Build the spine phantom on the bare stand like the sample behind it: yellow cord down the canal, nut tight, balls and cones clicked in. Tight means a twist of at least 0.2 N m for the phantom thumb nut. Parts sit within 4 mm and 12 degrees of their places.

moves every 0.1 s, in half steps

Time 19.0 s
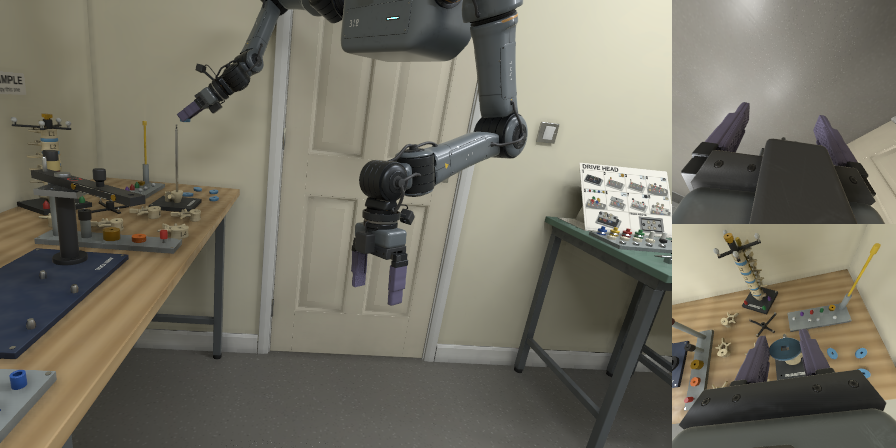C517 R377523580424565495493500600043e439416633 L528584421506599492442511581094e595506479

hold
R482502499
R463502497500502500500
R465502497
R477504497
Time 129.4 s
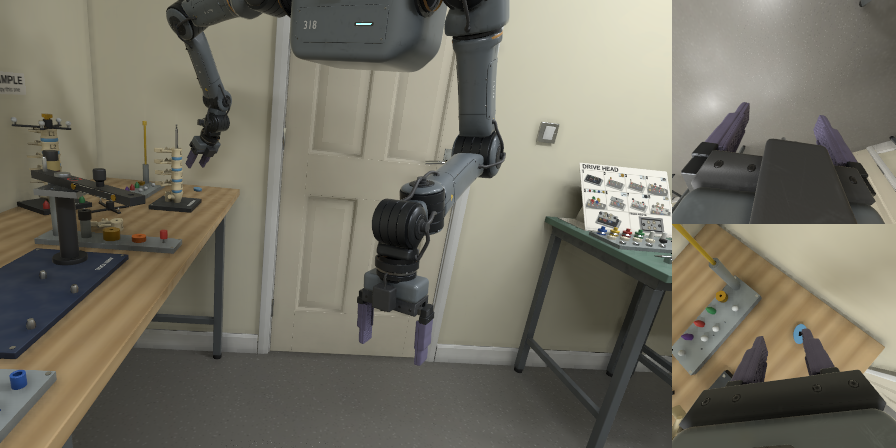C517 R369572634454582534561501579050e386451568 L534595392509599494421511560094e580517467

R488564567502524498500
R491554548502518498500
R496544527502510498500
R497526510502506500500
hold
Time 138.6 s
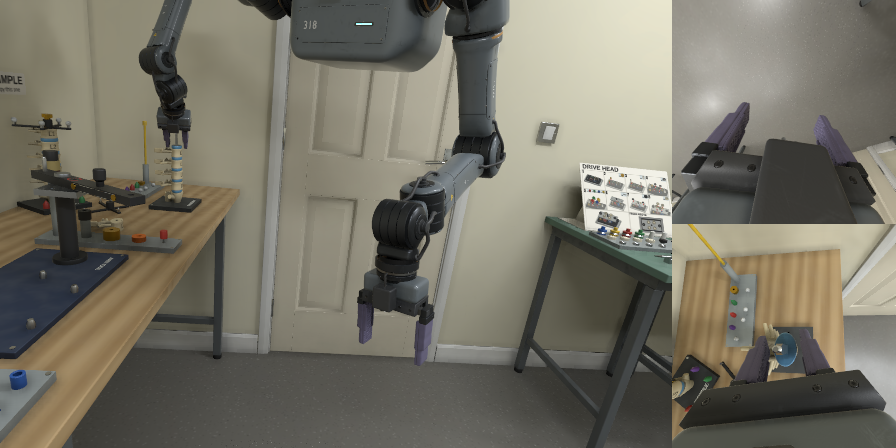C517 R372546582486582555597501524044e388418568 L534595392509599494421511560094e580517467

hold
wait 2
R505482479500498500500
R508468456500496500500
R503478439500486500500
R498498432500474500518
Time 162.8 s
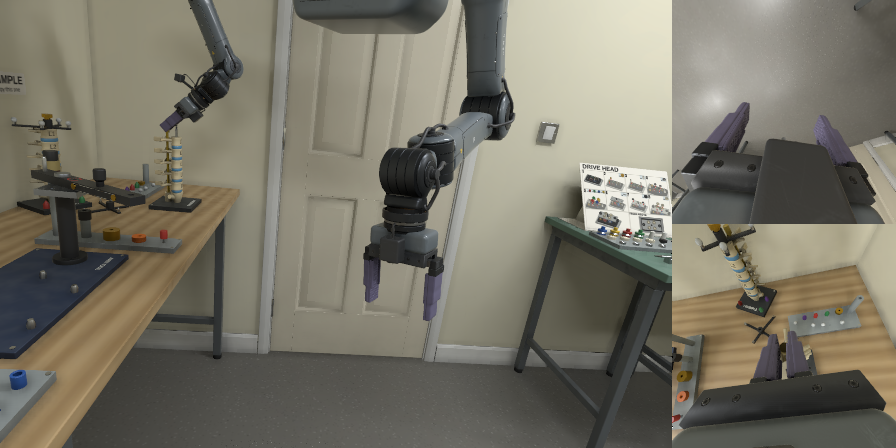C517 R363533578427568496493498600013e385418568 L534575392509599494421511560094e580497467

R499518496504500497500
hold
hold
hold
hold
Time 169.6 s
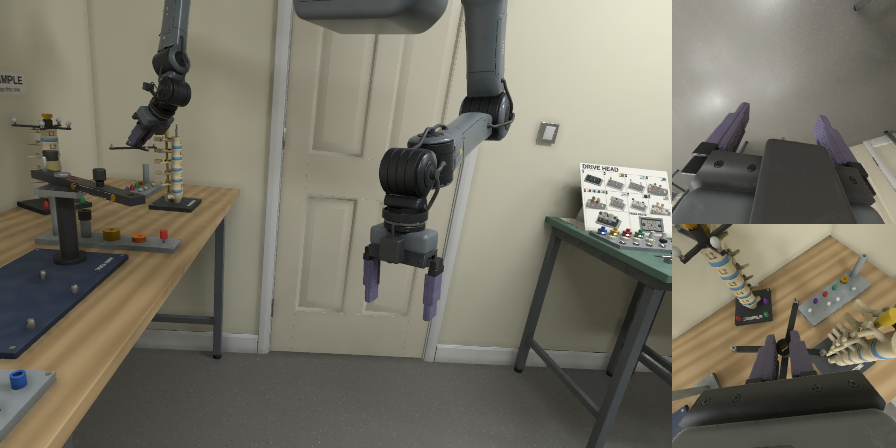C517 R355540551436571528540500592020e383418565 L534575392509599494421511560094e580497467

R552418535500504500500e524418525
R551424545e527420520
R553432557500502500500
R552444567500502500500
R551464569500504502500
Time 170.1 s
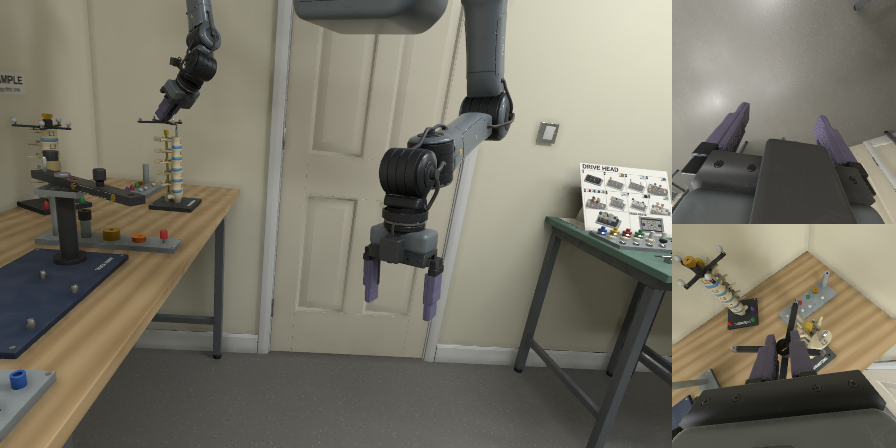C517 R369521565437571530543500590020e388397568 L534575392509599494421511560094e580497467

R549484570
R539498559
R527504545500502500500
R513506522
R505502507
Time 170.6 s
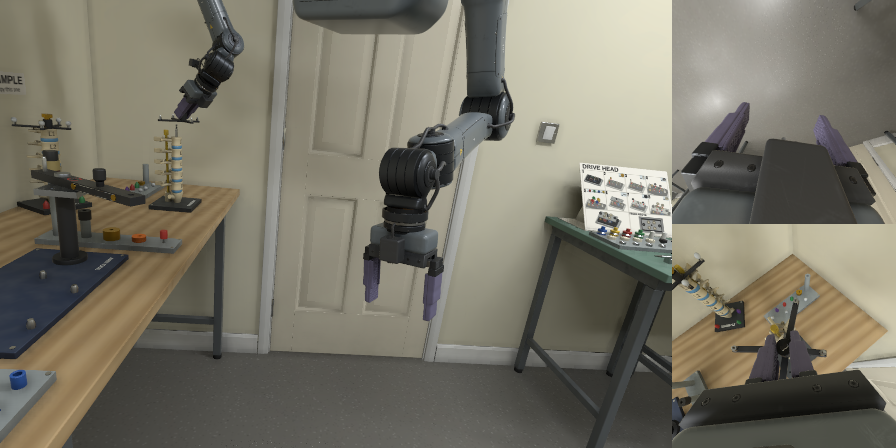C517 R377521577437571531544500590020e385402566 L534575392509599494421511560094e580497467

hold
hold
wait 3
R481502507498498500500
R466502515498498498500
R468500517
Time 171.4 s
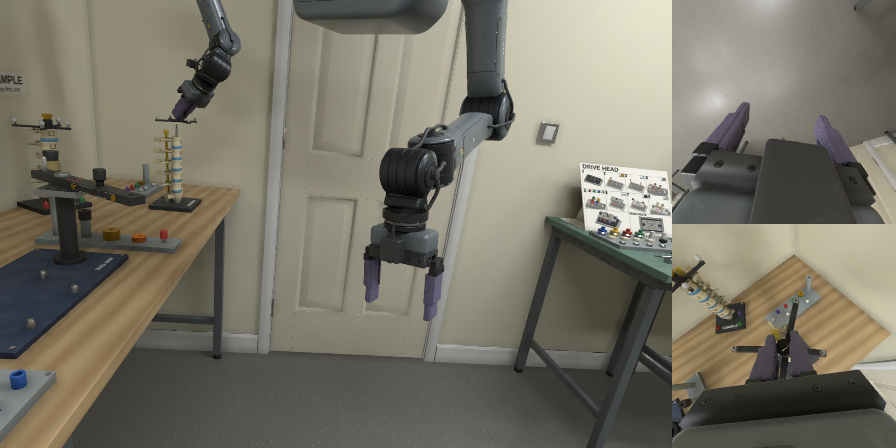C517 R374521579437572530543501590020e386399565 L534575392509599494421511560094e580497467

R480502513
R491508505
R496508501
R500506500
hold
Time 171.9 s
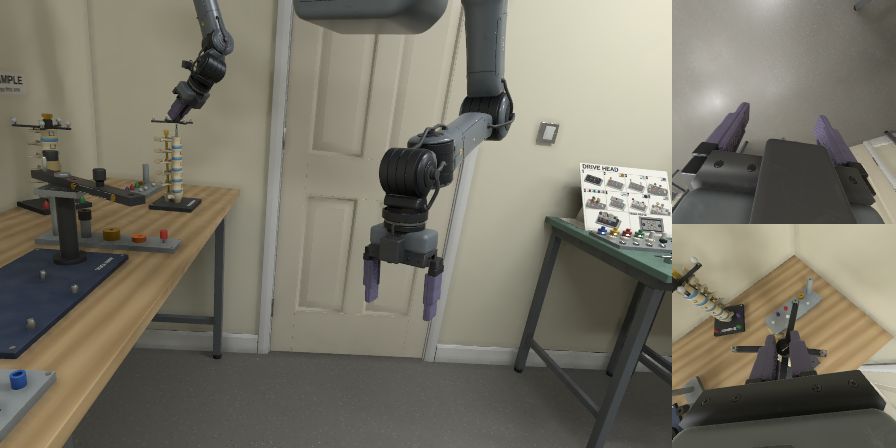C517 R371523580437572530544501590020e386398565 L534575392509599494421511560094e580497467

hold
hold
R500502500
R500504500
R500510498
R500512498
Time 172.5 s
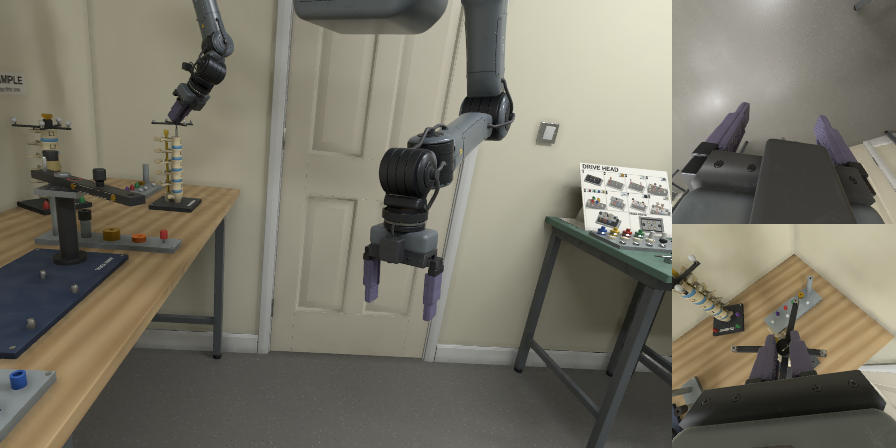C517 R371525580437572530544501590020e386399566 L534575392509599494421511560094e580497467

R500508500
hold
hold
R500500500
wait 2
R500512500
R500522500
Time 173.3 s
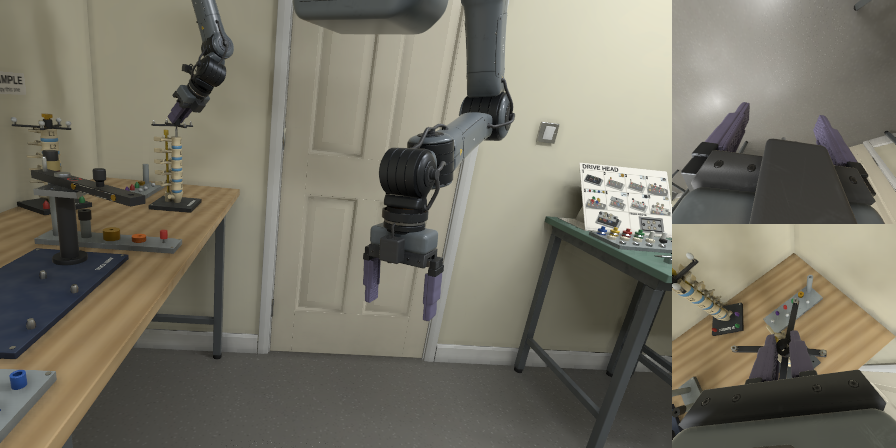C517 R371526580437572530544500590020e385402566 L534575392509599494421511560094e580497467

R502526498
R500526498
R500526500
R500524500500500500515
R500516500
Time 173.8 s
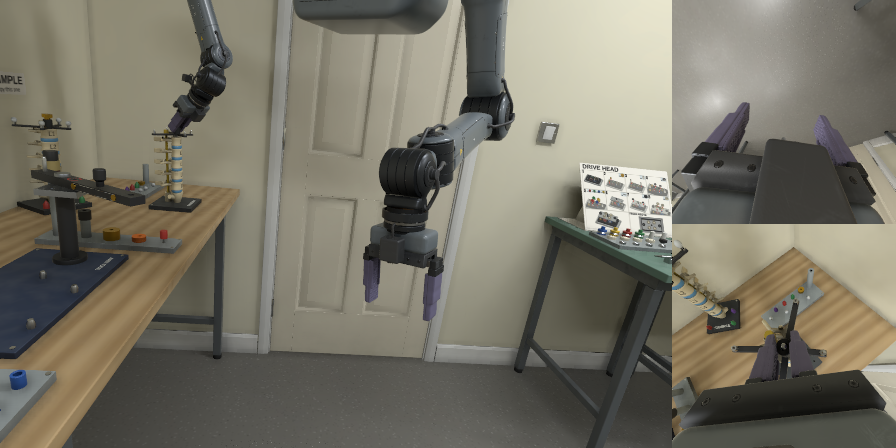C517 R371533580437572530544500590020e384409566 L534575392509599494421511560094e580497467

hold
hold
hold
hold
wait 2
R517480491
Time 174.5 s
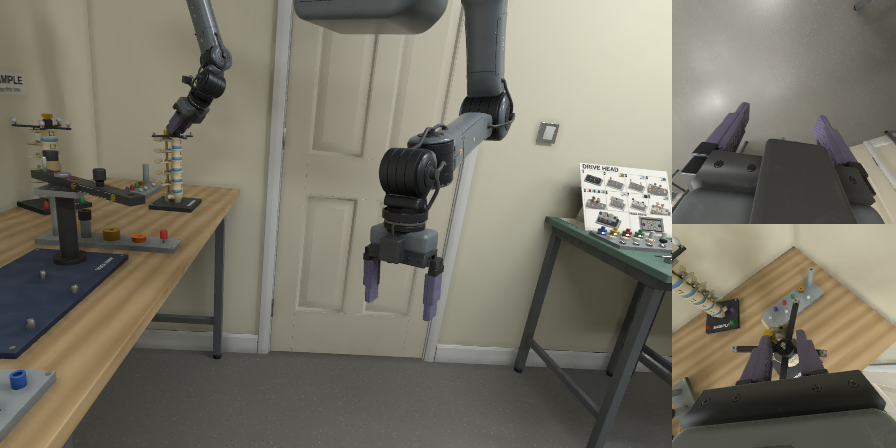C517 R371533580437572530544500590035e384409566 L534575392509599494421511560094e580497467

R532458485
R527444492501492496500
R511442504503482490500
R481458521504474487500e508434489
R457480535506468485509e508444489
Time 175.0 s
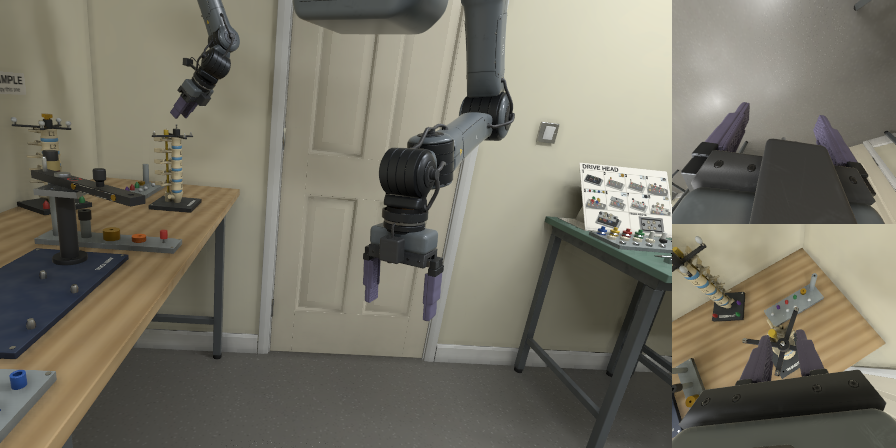C517 R373521581439576523530495595035e386397564 L534575392509599494421511560094e580497467

R446498542506468483500e507462491
R444508543507468481500
R442518543507468481500
R440526545506468483500
R442532545506468483500
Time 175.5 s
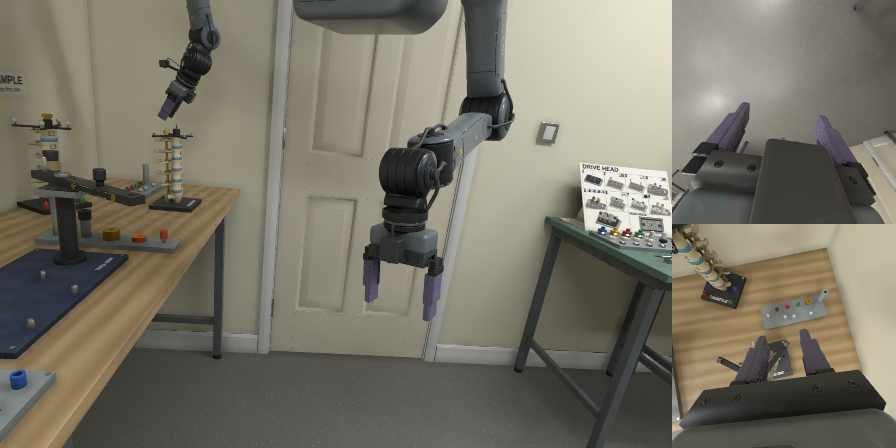C517 R357526593448585510497487599044e386394563 L534575392509599494421511560094e580497467

R444534545506468483500
R446532542506470485500
R451532540506472485500
R462526532506478487500
R471518522505484491500
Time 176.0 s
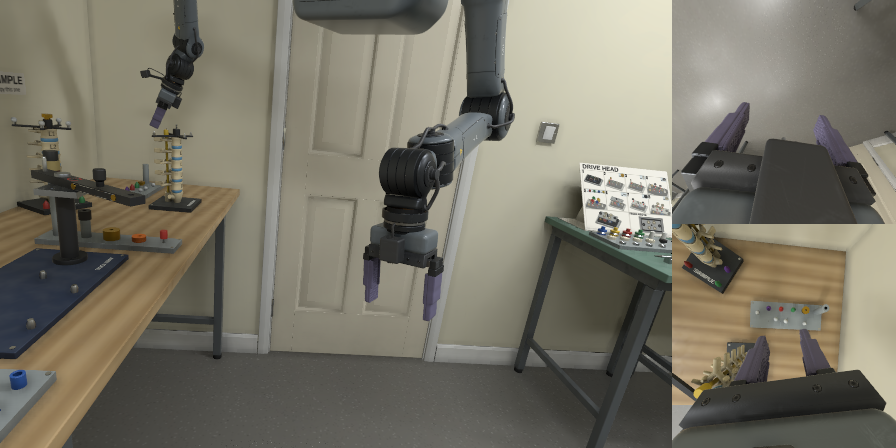C517 R344534604459591502470484594044e384405564 L534575392509599494421511560094e580497467

R484510513501492496500
hold
hold
hold
hold
B494497504
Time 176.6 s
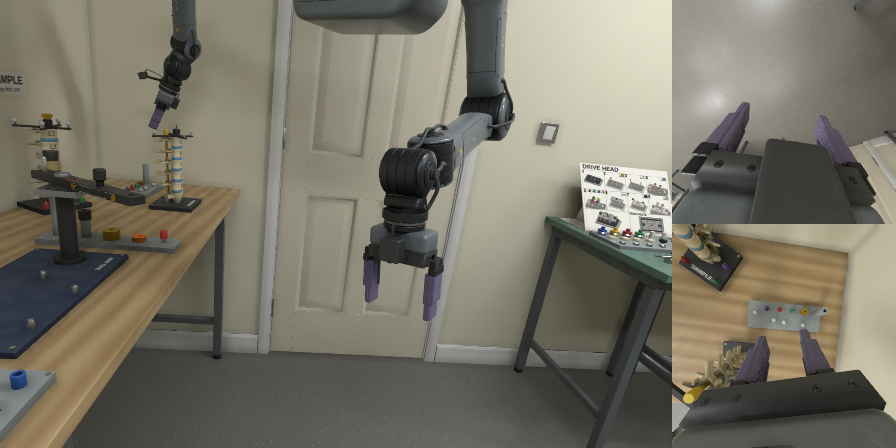C517 R342535605460592502468484594044e383408565 L534575392509599494421511560094e580497467

B484491512
B474484520
B464478527
B456474533
B451470538
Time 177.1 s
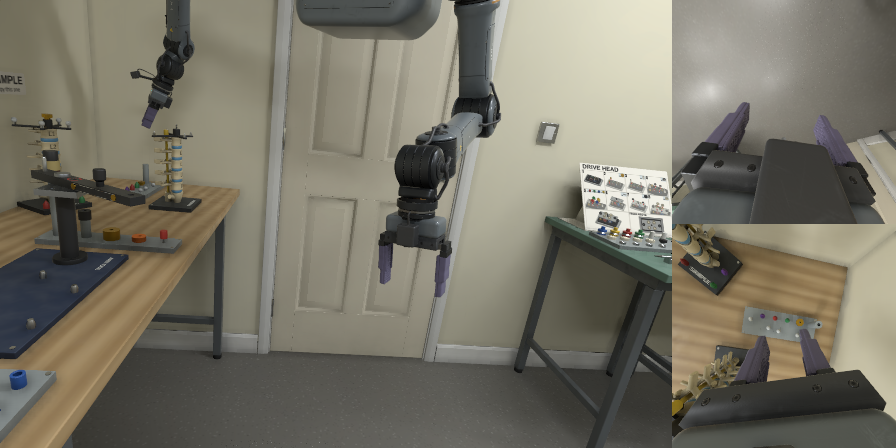C517 R333535609460592498459484590044e379408572 L544575416509599495415511552094e582497491

B448468541
R498498500 B447467541
B448469540
B452471537
B458475532
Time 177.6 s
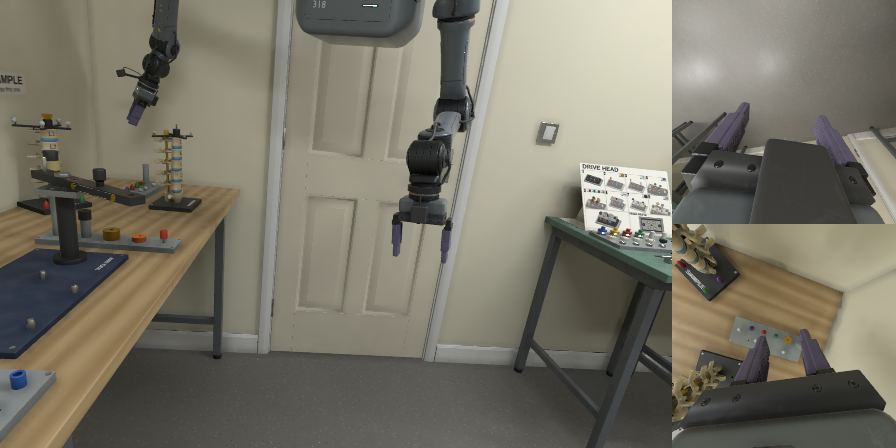C517 R318535614461592492446484583044e368408585 L555575455510599496408510539094e582497535

B466479527
B475485520
B486492511
hold
hold
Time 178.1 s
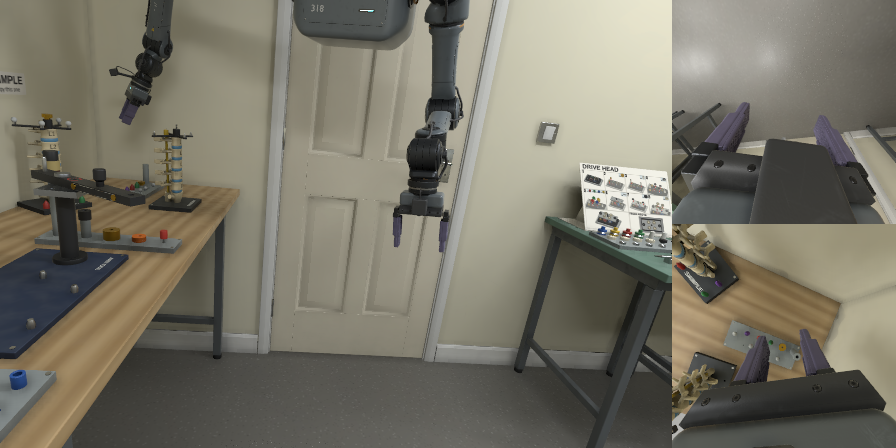C517 R312535615461592490442484580044e363408589 L558575468510599496407511534094e580497553

hold
hold
hold
hold
hold
R500508500e500508500 L500508500e500508500
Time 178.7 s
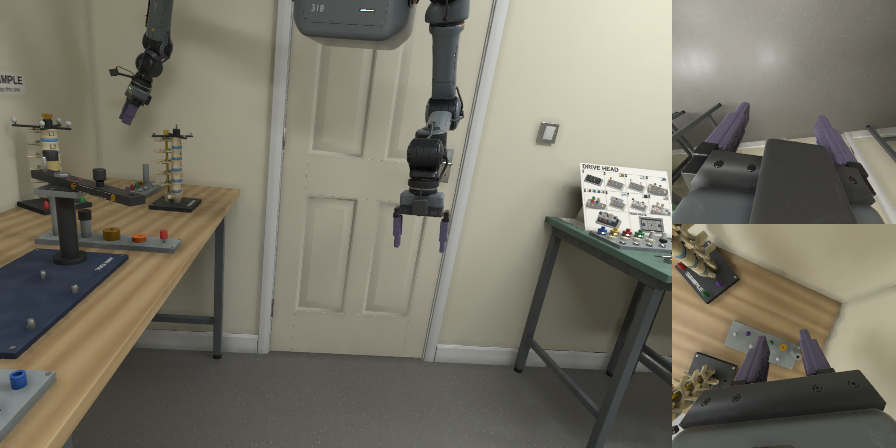C517 R312535615461592490442484580044e363408589 L558575468510599497407511534094e580497553

R500522500e500522500 L500522500e500522500
R500538500e500536500 L500536500e500536500
R500548500e500546500 L500548500e500542498
R500552500e500550502 L500552500e500542498
R500546500e500544500 L500546500e500540498
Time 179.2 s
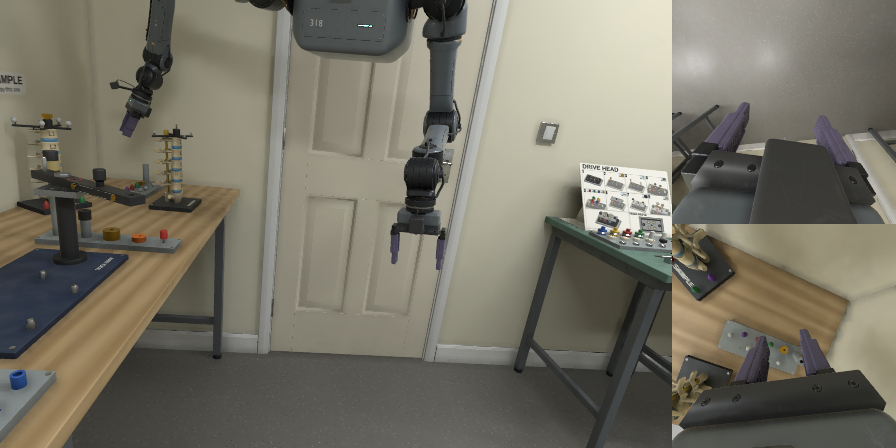C517 R312547615461592490442485580044e363418589 L558587468510599497407511534094e580506553

R500538500e500540500 L500538500e500540500
R500538500e500538500 L500538500e500540500
R500534500e500536500 L500534500e500540502
R500522500e502522498 L500520500e501534504
R500506500
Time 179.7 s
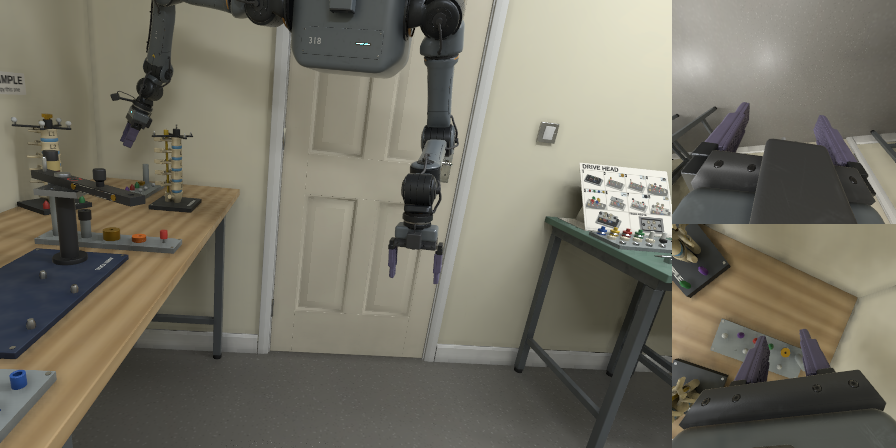C517 R312555615461592490442484580044e363428589 L558595468510599496407511534094e580517553

hold
hold
hold
hold
R505512505503494495500
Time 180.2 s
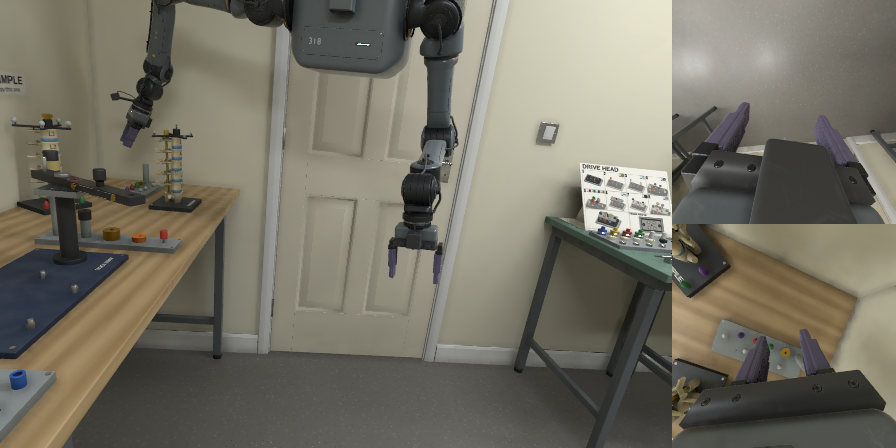C517 R312555615462592490442484580044e363427589 L558595468510599497407511534094e580517553

R510526511506486489500
R514536512508480485500
R516542514510478482500
R517546518511476480500
R517548518511474478500
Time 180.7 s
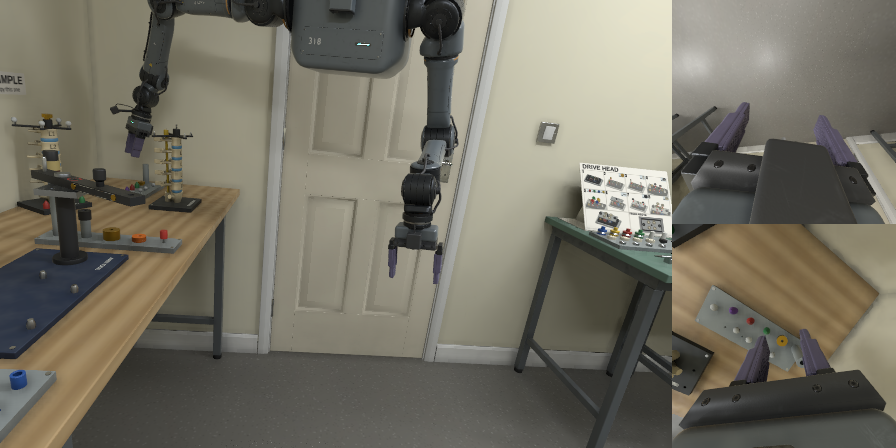C517 R316566619479597492425489565044e363437590 L558595468510599497407511534094e580517553

R517546518511474480500
R517544518511476480500
R517544518509478480500
R514540514510480482500
R510540511508484489500
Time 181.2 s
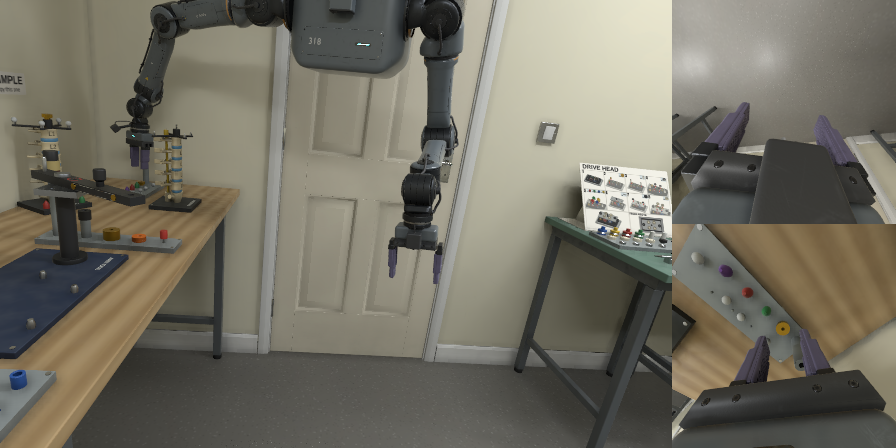C517 R321578624498600499411499546044e364450592 L558595468510599497407511534094e580517553

R505536505503490493500
R505524503502496498500
hold
R498500500500500500500
hold
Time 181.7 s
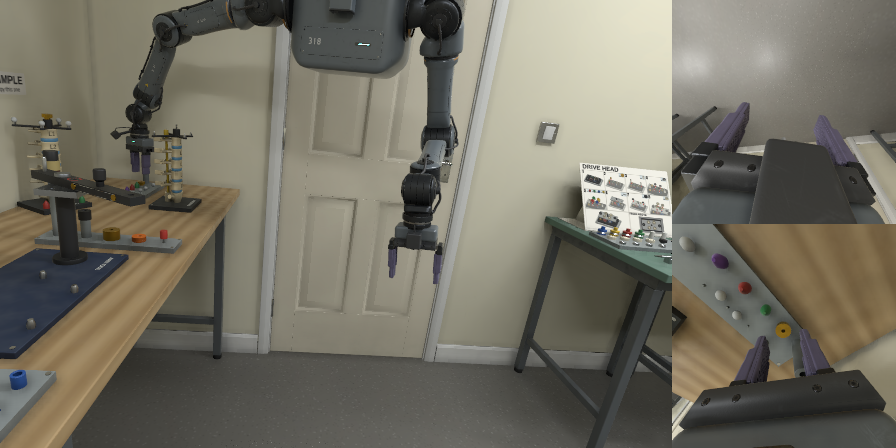C517 R321582624500600500410500543044e366456593 L558595468510599497407511534094e580517553

R500500500
hold
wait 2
R500520500
R500540498
R504544497
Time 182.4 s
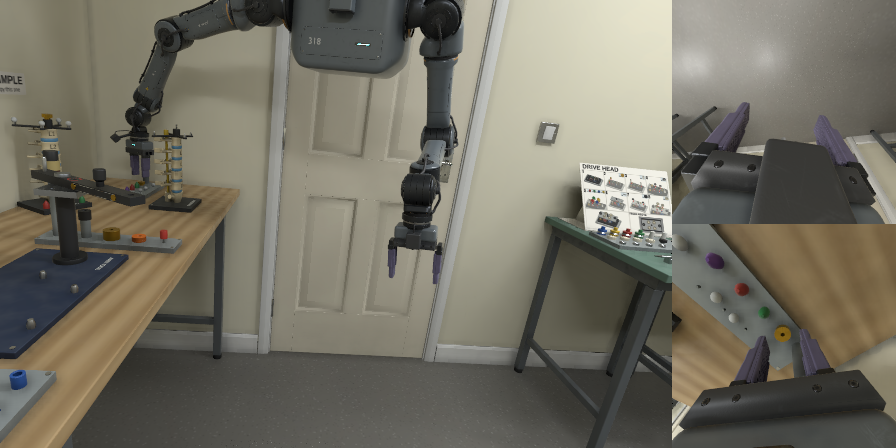C517 R321586624500600500410500544044e367461593 L558595468510599497407511534094e580517553

R502534500
R500526502
R500522502
R500512500
hold
